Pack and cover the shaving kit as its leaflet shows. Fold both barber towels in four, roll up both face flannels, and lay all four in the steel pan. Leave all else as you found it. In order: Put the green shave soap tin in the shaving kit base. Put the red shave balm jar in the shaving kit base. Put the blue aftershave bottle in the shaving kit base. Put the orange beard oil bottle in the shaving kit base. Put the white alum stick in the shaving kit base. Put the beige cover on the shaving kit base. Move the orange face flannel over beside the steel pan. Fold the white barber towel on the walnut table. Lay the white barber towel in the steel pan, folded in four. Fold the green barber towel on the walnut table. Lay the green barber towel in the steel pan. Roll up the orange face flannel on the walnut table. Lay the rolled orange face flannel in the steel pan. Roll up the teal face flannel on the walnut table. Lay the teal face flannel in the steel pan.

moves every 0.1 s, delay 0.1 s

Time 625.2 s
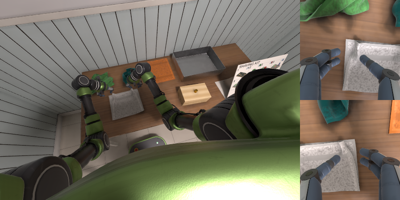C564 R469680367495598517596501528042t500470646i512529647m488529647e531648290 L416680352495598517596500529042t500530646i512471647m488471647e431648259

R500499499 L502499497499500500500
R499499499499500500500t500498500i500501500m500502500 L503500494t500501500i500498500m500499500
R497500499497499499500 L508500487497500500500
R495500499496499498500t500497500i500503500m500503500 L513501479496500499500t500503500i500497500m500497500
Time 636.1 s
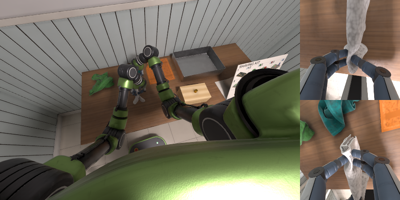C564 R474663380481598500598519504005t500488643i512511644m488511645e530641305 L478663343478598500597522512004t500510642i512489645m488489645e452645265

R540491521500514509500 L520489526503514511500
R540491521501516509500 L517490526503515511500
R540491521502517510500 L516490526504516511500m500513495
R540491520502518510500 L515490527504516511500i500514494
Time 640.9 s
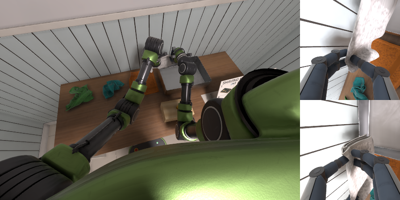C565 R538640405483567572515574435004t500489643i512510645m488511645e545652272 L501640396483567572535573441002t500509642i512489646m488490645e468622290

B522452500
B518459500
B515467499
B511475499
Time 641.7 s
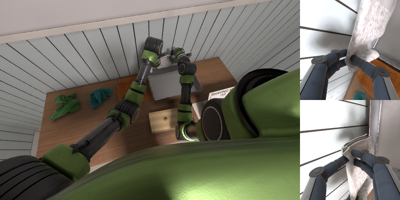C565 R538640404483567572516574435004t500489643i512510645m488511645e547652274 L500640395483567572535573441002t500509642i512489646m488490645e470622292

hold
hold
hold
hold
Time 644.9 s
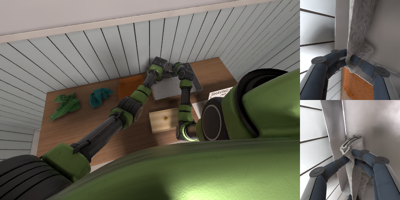C564 R547679401488586550520551416004t500490642i512511645m488512646e548653274 L509679392486576563519564426002t500509642i512489646m488491645e475619294

R505516478498500499500 L504516477
R505516478 L504516478
R505516479498500499500 L504517477
R505517479 L504517478
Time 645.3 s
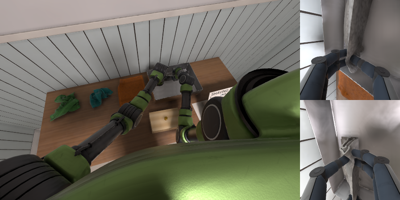C564 R549685394489587548521549415004t500491642i512511645m488512646e547653267 L511685385486576563518565426002t500509642i512489646m488491645e474626287

R504517479498500500500 L504518478
R504517479498500500500 L503518479
R504517480498501500500 L503518479501500501500
R505518480498501499500 L504518480502500501500
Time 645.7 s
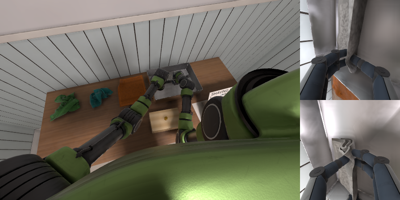C564 R550691388489588546521547414004t500491642i512511645m488512646e547653261 L512691378485576563518565426002t500509642i512489646m488491645e473630282

R504518481498500499500 L504518481
R504517483498500499500 L503518482502500501500
R503515486498500499500 L502515485
R502511490 L501511488502501500500
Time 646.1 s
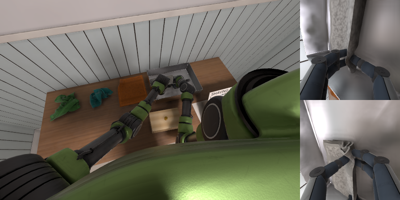C564 R552697383490589544521545413004t500491642i512511645m488512646e546653257 L514697373485575565517566427002t500509642i512489646m488490645e473634278

R501507492 L500507492
hold
L499502497500500500500
hold
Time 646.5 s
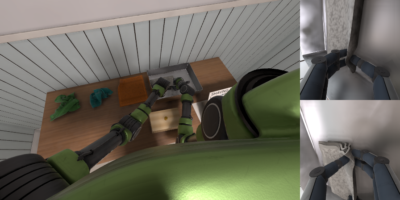C564 R552699381490590543521544413004t500491642i512511645m488512646e546653256 L514699372485574566517567428002t500509642i512489646m488490645e472635276

hold
hold
L499499499
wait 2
R500498499 L499498498
Lt500490496i500511495m500509496
R501497499t500512495i500489495m500487495 L500497497t500501501i500502499m500500499
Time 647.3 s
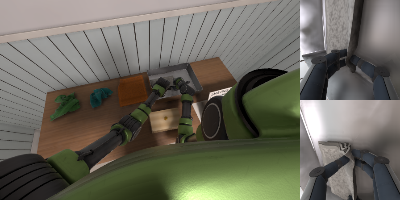C564 R552698381490590543521544413004t500491642i512511645m488512646e546653256 L514698371485574565517567428002t500509643i512489646m488490645e472635276

Rt500509497i500491496m500490496 Lt500507502i500496500m500494501
R500497498t500507498i500493497m500491497 L500497498t500510503i500494501m500493502
Rt500504499i500495498m500494497 L499497498t500511502i500492500m500491501
R500498498t500496502i500502500m500501500 Lt500510502i500493501
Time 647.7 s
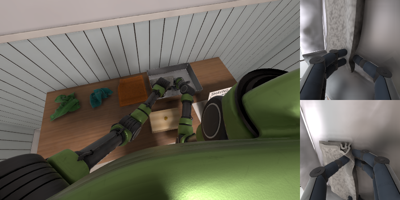C564 R552698381490590543521544413005t500490643i512512646m488513646e546653256 L514698371485574565517567428015t500516645i512485647m488484647e472635276

R500498498t500491503i500506501m500505500 L500497498t500506500i500494500m500494500
R500497498t500490503i500506501m500505501 L500496498
Rt500489501i500508500m500508500 L501495497t500503500i500495500m500496500
R499497498t500494500i500504500m500504500 L501493496t500503500m500496500
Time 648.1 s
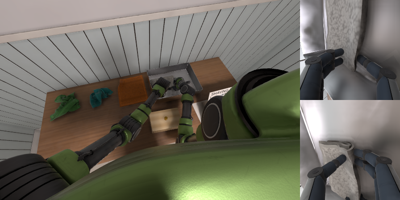C564 R553698380490590543521544413018t500482645i512517647m488517647e546653256 L514697371485574565517567428029t500524646i512478647m488478647e472635275

Rt500495500i500505500m500505500 L501486492t500503500i500496500
R499497498t500497500i500504500m500504500 L502477488
R500497497t500497500i500504500m500504500 L502465486
R500495496t500497500i500504500m500504500 L501456486
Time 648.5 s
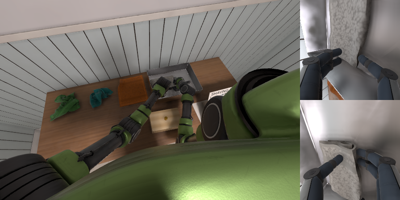C564 R552697380490590543521544413031t500475645i512523647m488523647e545653255 L515691368485574565517567428036t500527646i512474647m488474647e471637273

R501489494 L498448490
R502482492t500498500 L494445494500499500500
R503473490 L489447497500497499500
R503466489499500500500 L484452499499494497500
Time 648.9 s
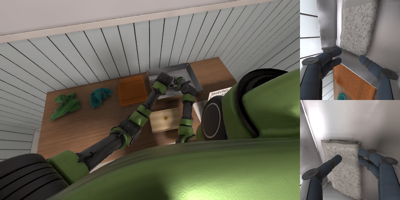C564 R553692378490590543521544413036t500473645i512526647m488526647e545653254 L514675366485574565518567428036t500527646i512474647m488474647e471638272

R502460491 L477462500499490494500
R501456493 L471471500499486491500
R500455496 L465480500498483489500
R498454497500499500500 L462486500498481488500
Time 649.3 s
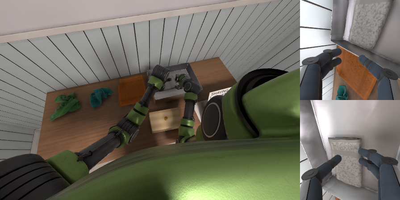C564 R554682376490590543521544413036t500473645i512526647m488526647e545653253 L507666366483576563530565430036t500527646i512474647m488474647e469638273

R495457496500498499500 L460489500498480487500
R491462493500496498500 L460490500498480487500
R483469490500492497500 L460490500498480486500
R476476486499488496500 L459490500498480486500
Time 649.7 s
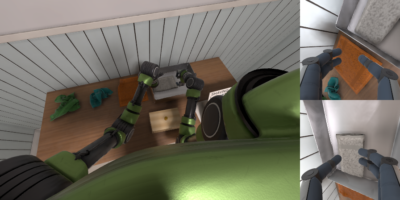C564 R552668375490590542525543413036t500473645i512526647m488526647e546653255 L494662366482581556555556438036t500527646i512474647m488474647e461640273

R470482483499485494500 L459490500498479486500
R467486481499484494500 L459490500498479487500
R465488480499483493500 L459490500498479487500
R465489480498483493500 L459490499498480487500
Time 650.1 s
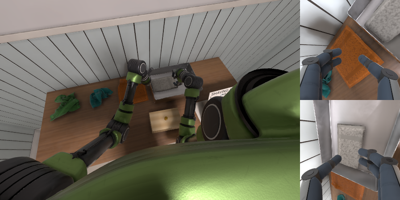C564 R542663370489591540541540418036t500473645i512526647m488526647e546653254 L481659367482585550575545452036t500527646i512474647m488474647e455641273

R464489480498483493500 L459490499498480486500
R464489480498483494500 L459490500498480486500
R464490480499483494500 L459491500498479486500
R464489480499482494500 L459492500498479487500
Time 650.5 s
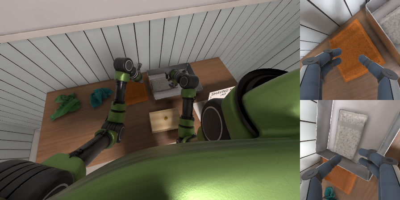C564 R532660365489593536556536426036t500473645i512526647m488526647e547653254 L470657367484588545588533467036t500527646i512474647m488474647e451642273

R464490479499482493500 L457494499499479488500
R465490479499482493500 L456496498499479488500m500499500
R465493479498482494500 L454499497500478489500
R465494479499482494500 L453501496501478490500
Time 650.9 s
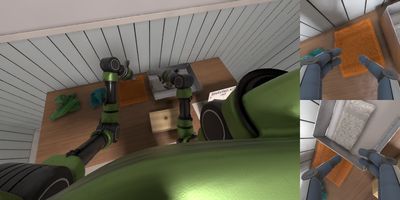C564 R521657358490594533572530438036t500473645i512526647m488526647e548653254 L457655367487591540597520488036t500527646i512474647m488474647e445643272

R465496479499482494500 L453503496501477490500
R465496479499483494500t500499500i500501500m500501500 L452504496501477490500t500501500i500499500
R465496480499483495500 L452504496501477490500
R465496480499482495500 L452504496501477491500m500499500
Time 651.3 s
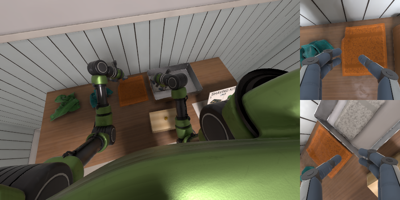C564 R511656352491595531585524452037t500472645i512526647m488526647e549653256 L443656366488592537599508512037t500527646i512473647m488473647e439645268

R465497479499482495500i500501500 L452505496501477491500t500501500
R465497479499482494500t500499500m500501500 L452504496501478491500
R465497479499482494500 L452504497501478491500
R466497480499483494500 L453504496501478491500t500501500i500499500
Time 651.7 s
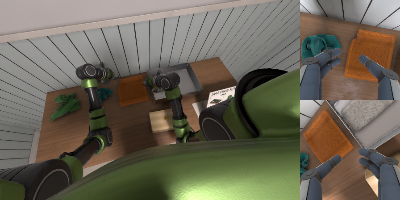C564 R498655345491596528594517472039t500471645i512527647m488527647e549653260 L426658365489593535592497539039t500529646i512473647m488473647e434646264

R469497482499484495500 L458504496501480492500
R473497484499487496500 L463503496501482493500
R480498488499490497500 L473502497501487495500
R488499491499493498500 L483501498500491497500
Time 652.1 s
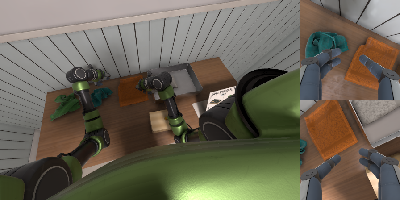C564 R490654341492596526598512485039t500471645i512527647m488528647e547653263 L414659365490594533583490555040t500529646i512472647m488473647e431646263

R494499495 L491500499
hold
hold
hold
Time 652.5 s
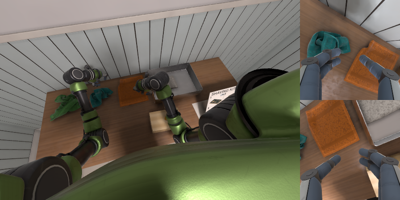C564 R488654339492597525599510489039t500471645i512527647m488528647e546653265 L411659364490594532579488560040t500529646i512472647m488473647e430646263

hold
B499505500
B496515500
B493526500
L496500496501500499500 B490536500
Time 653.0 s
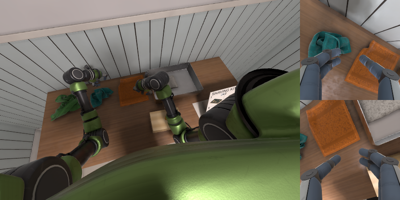C565 R487654339492597524599511489039t500471645i512527647m488528647e543653262 L410659364489594532579489560040t500529646i512472647m488473647e426646260

B488545500
B486553500
B485558500
B484562500
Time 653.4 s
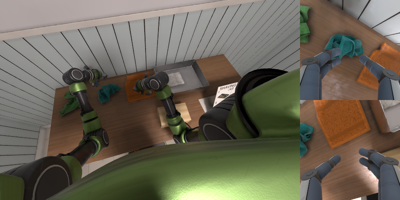C564 R487654339492597525599511490039t500471645i512527647m488528647e543653263 L411659364490594533579488560040t500529646i512472647m488473647e427646260

B483564500
B483564501
B484562501
B485559500
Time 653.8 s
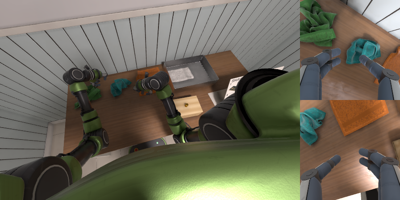C564 R488654339492597525599511489039t500471645i512527647m488528647e543653263 L411660365490594533579488560040t500529646i512472647m488473647e427646261

B486554500
B488547500
B490538500
B493528500
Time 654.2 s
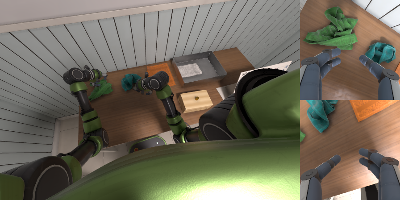C564 R488654340493597525599510489039t500471645i512527647m488528647e546653265 L412660365490594533579487560040t500529646i512472647m488473647e430646262

B495517500
B498507500
hold
hold
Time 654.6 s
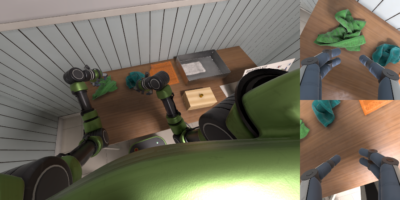C564 R488654340493597525599510489039t500471645i512527647m488528647e548653266 L412660365490594533579487560040t500529646i512472647m488473647e431646263

L501499499
hold
hold
hold
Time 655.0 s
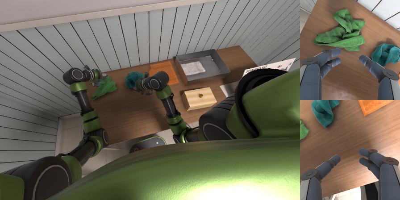C564 R487654339492597525599511489039t500471645i512527647m488528647e546653264 L411659364490594533579488560040t500529646i512472647m488473647e430646262

hold
hold
L500500499500499500500
L498501498499498499500t500499500i500501500m500501500
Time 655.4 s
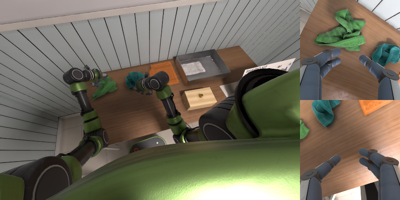C564 R488654339492597525599511489039t500471645i512527647m488528647e546653265 L411659364490594533579488560040t500529646i512472647m488473647e430646262

L494504495498495498500
L490507493496491497500
L485510491495487496500t500494499i500505499m500505499
L482513489494484495500t500496500i500503500m500503500
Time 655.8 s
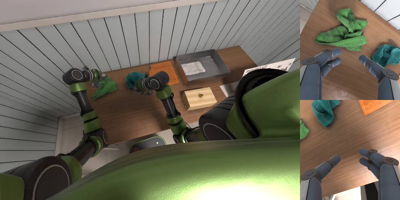C564 R488654339492597525599511489039t500471645i512527647m488528647e546653265 L409661363490595530575488565038t500528646i512473647m488473647e430647262

L480514488493482495500t500494499i500505499m500505499
L480515488492481495500t500498500i500502500m500502500
L479515487492481495500t500495499i500504499m500505499
L479516487492481494500t500499500i500502500m500502500
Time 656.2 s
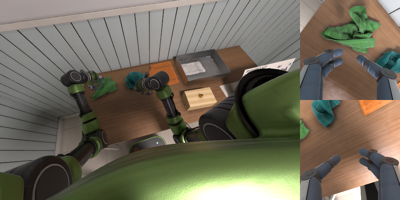C564 R488654339492597525599511489039t500471645i512527647m488528647e546653265 L403666360491597520561489579028t500523645i512477646m488478646e428647261

L478515487493481494500t500495499i500504499m500504499
L478515488493481494500t500499501i500502501m500501501
L478516487492481495500t500497500i500502500m500502500
L479516488492481495500t500492497i500506498m500507498
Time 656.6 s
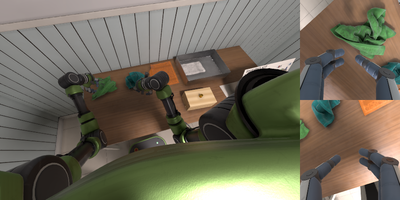C564 R488654339492597525599511489039t500471645i512527647m488528647e546653265 L396671356494599511543493590022t500520645i512480646m488481646e427646261

L478518487493481495500t500498500i500502500m500502500
L478520488494481496500t500493498i500506499m500506499
L479524488496480497500t500502501i500499501m500499501
L480527489497480498500t500504502i500498501m500498501
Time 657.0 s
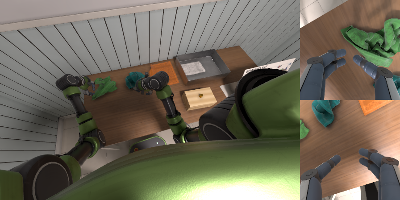C564 R488654339492597525599511489039t500471645i512527647m488528647e546653265 L390676352498600503526498597014t500515644i512484646m488484646e425646261

L482528490499482499500i500497501
L485525491500484500500
L489519493500488500500
L493512495500492500500m500499500
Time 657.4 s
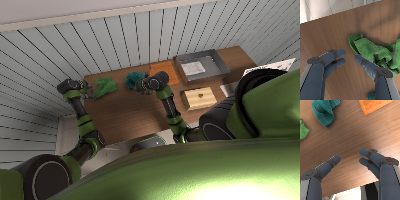C564 R488654339492597525599511489039t500471645i512527647m488528647e546653265 L384685349500600500506500600019t500519646i512482646m488483646e425647259

hold
hold
hold
hold
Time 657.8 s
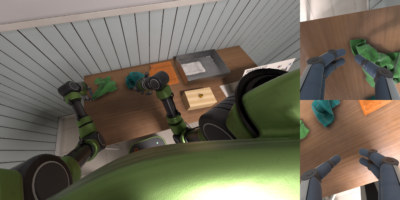C564 R488654339492597525599511489039t500471645i512527647m488528647e546653265 L382688348500600500499500600020t500519646i512482646m488482647e426647258

L501501500500499500500
L502502500500497500500t500499499
L503507501500494500500t500495498i500503499m500503499
L505511502500490500500t500497500i500503500m500503500
L506515503500488500500t500496499i500502499m500503499
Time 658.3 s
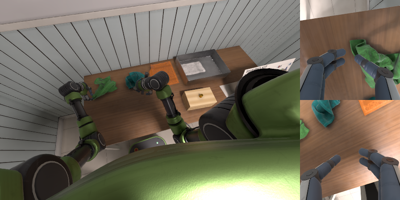C564 R488654339492597525599511489039t500471645i512527647m488528647e546653265 L382689349500600500495500600017t500517645i512483646m488483646e426648257

L507517503500487501500t500491497i500507498m500508498
L505516502500489501500t500498500i500501500m500501500
L504515501501492501500t500493497i500506498m500506498
L502513500t500505503i500498502m500497502
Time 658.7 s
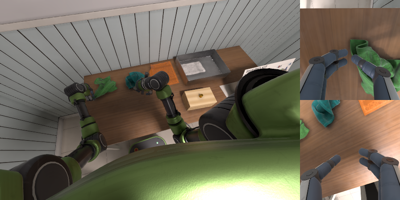C564 R488654339492597525599511489039t500471645i512527647m488528647e546653265 L384695350500600500482500598006t500511644i512487645m488488645e428648257

L501512499t500505502
L501511499
L501511499500500500500
L501511499t500501500
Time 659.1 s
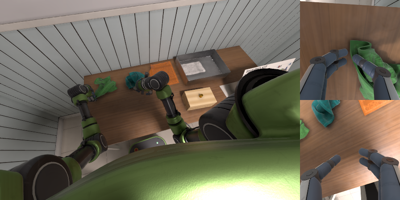C564 R488654339492597525599511489039t500471645i512527647m488528647e546653265 L384698350500600500479500598012t500515645i512486647m488486647e428648256

L501509499
L501506499
L501504499
hold
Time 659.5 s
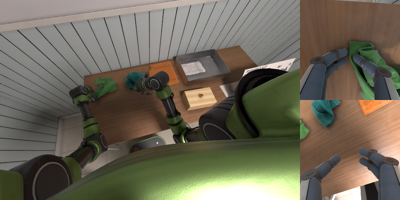C564 R488654339492597525599511489039t500471645i512527647m488528647e546653265 L384701350500600500479500598013t500516645i512486647m488486647e428648256

hold
hold
hold
Lt500495500i500505500m500506500
hold
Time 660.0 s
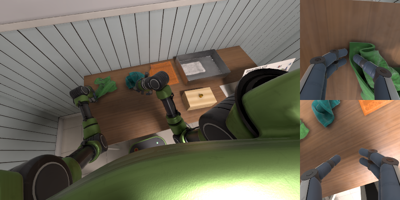C564 R488654339492597525599511489039t500471645i512527647m488528647e546653265 L384702350500600500479500598013t500516645i512486647m488486647e428648256

Lt500495500i500506500m500506500
Lt500495500i500506500m500506500
Lt500495500i500506500m500506500
Lt500495500i500506500m500507500
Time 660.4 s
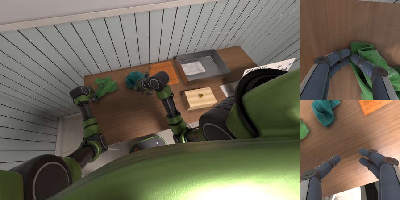C564 R488654339492597525599511489039t500471645i512527647m488528647e546653265 L384702350500600500479500598000t500510646i512493647m488493648e428648256

Lt500494499i500507499m500507499
Lt500496499i500504499m500505498
Lt500488495i500509496m500511495
Lt500480490i500514493m500517492
Lt500476486i500518490m500520489
